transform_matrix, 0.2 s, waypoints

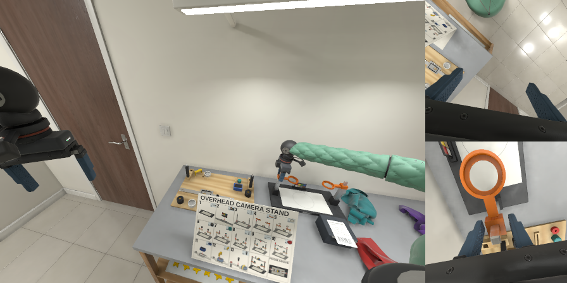R 644 -614 172, 0 0 -100, -87 50 0, 42. L 500 252 538, 0 0 -100, 0 100 0, 110. Base. Camera 148 -29 796, 83 -25 -50, -29 -96 0
right matrix: -0.497 -0.868 -0.002 0.644 -0.868 0.497 0.003 -0.614 -0.001 0.004 -1.000 0.172; gripper: 0.042
left matrix: -1.000 0.000 -0.002 0.500 0.000 1.000 0.003 0.252 0.002 0.003 -1.000 0.538; gripper: 0.110
base: 0.000 0.000 0.000

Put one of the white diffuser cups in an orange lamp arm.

right matrix: -0.498 -0.867 -0.002 0.644 -0.867 0.498 0.003 -0.614 -0.002 0.003 -1.000 0.175
left matrix: -1.000 0.000 -0.002 0.500 0.000 1.000 0.001 0.252 0.002 0.001 -1.000 0.538
